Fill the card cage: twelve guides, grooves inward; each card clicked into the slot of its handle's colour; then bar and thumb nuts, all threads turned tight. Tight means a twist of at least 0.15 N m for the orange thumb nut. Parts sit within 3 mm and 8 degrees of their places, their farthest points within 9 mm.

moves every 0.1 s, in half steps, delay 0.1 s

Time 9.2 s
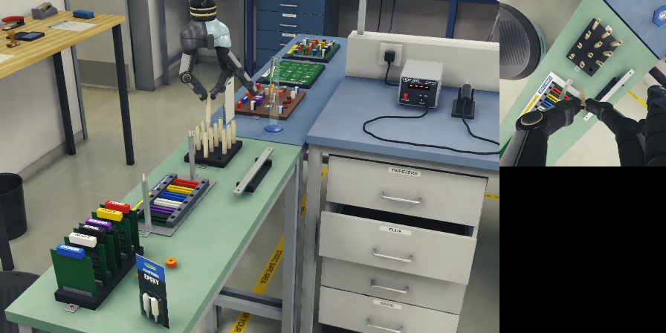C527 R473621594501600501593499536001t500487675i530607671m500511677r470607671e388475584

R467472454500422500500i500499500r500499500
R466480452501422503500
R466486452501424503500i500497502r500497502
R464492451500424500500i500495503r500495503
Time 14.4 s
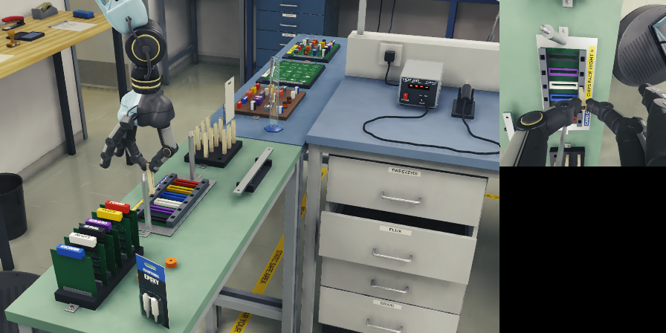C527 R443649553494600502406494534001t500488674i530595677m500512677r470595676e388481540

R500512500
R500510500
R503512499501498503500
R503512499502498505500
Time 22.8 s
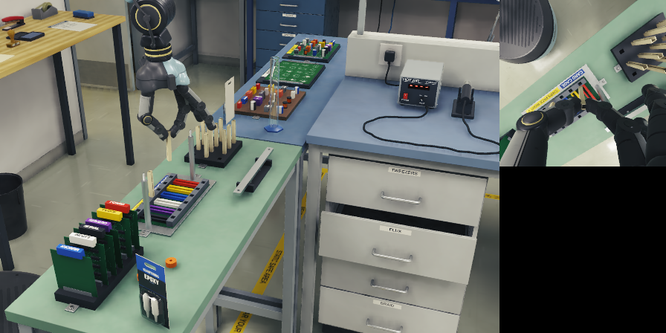C527 R451640576504600503590495544001t500487675i530599675m500511678r470599675e385473580

R483506449499588497500
R481516439499580497500i500498500r500498500
R482526446500558500500
R487536467500530500500i500498501r500498501
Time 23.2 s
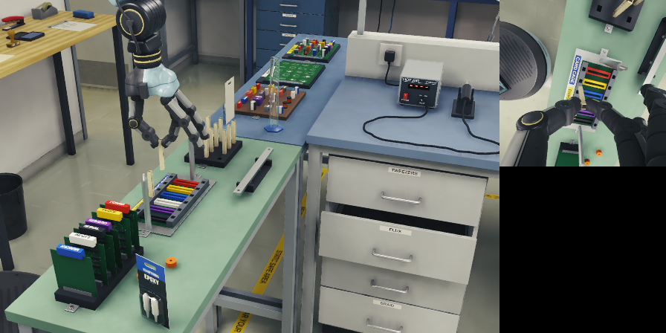C527 R447641565506600499598494481001t500487675i530597676m500511678r470597676e385473584

R494538486498510499500
R497528496
R500514500
R500504500500500500500
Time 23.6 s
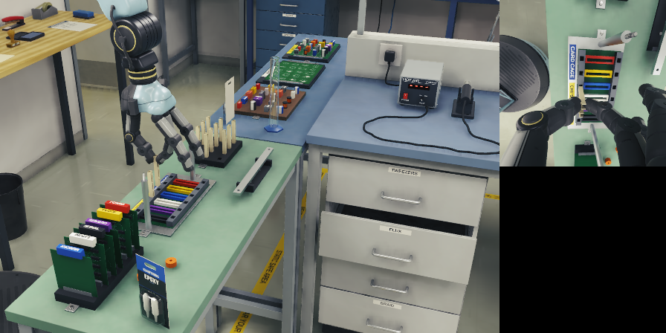C527 R445648561506600497594493467001t500487675i530595676m500511678r470595676e390476583

hold
hold
hold
hold
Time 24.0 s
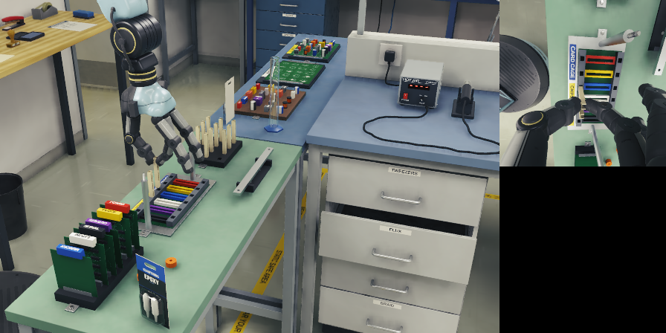C527 R445649561506600497594493467001t500487675i530595676m500511678r470595676e391477582

R501504498
R503510499
R503512499
R500512500
R497512501
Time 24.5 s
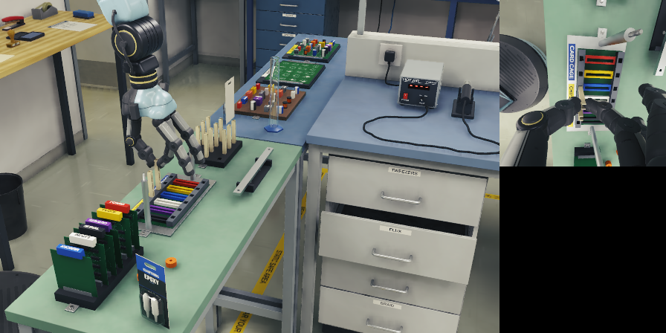C527 R446650560506600497594493467001t500487675i530595676m500511678r470595676e392478582

R497512501499502497500
R497514501
R497516501
R498518499
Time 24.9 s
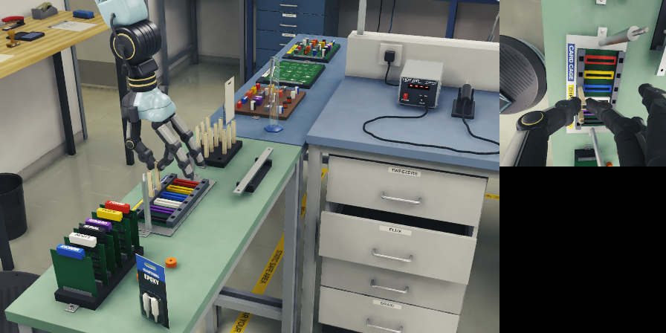C527 R445652560508600497594492466000t500488675i530595676m500511678r470595676e393478581

R500520500
R500520500
R497522501t500528485i500499500m500453468r500499500
R497522501
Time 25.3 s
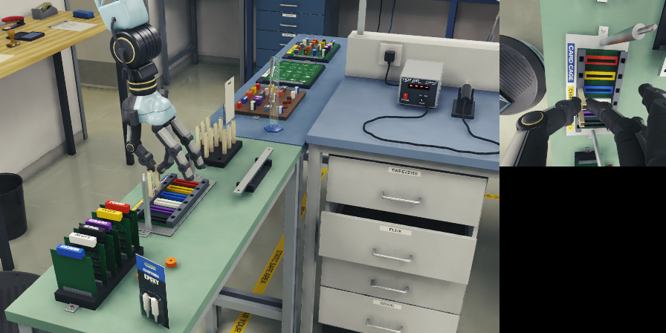C527 R446654560508600497594492466000t500488675i530595676m500511678r470595676e395480581

R498524499t500528484m500454469
R500500500
hold
hold
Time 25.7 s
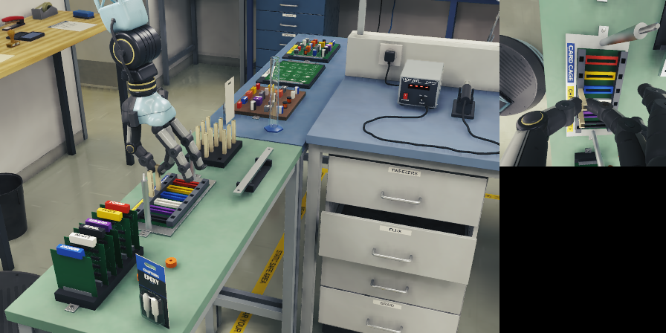C527 R446654560508600497594492466000t500488674i530594677m500512678r470594677e395479581

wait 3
R498502499t500518491m500470484
Rt500503499m500494498
R498500499t500499500m500500501
Rm500500499
Rt500499499m500500499
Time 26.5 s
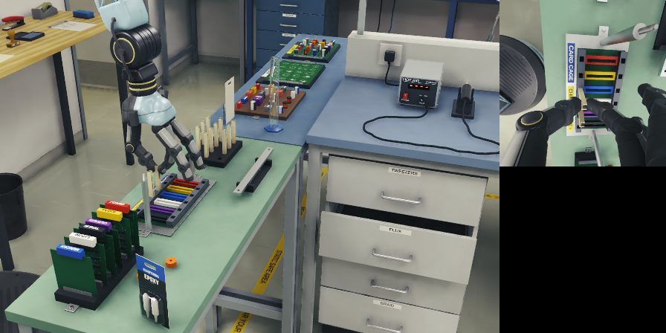C527 R445654560508600497594492466004t500486675i530594677m500514679r470594677e395479581

R500500500m500500499
R500486500t500496500m500503500
R500468500t500496500m500503500
R499440502t500496500
R502424505i500511494r500511494
